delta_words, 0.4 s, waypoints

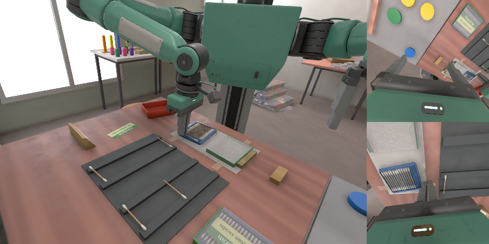R 15 305 499, -5 100 3, -60 0 -80, 4. L 310 138 257, 0 100 0, -94 0 35, 110. Camera 351, 3 49 87, 100 -6 0

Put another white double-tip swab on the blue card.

R right 15 down 18 away 38 tipaway 0 open 2 L right 0 tipaway 0
